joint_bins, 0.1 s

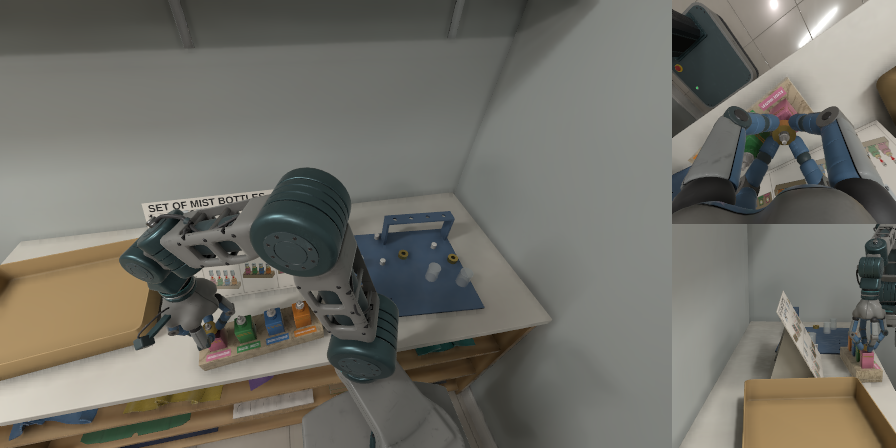R joints -22 -45 12 111 0 57 55, 347 384 118, 0 0 -100, 98 21 0, 25, tips 0 -22 156, 22 0 157, 0 22 156, -22 0 156. Torso joints 544. Base. Camera 20 148 719, 71 -13 -70, -18 -98 0

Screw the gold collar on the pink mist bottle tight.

123 134 126 130 128 127 167 16 128 128 128 128 128 128 128 128 128 128 128 128 128 128 128 128
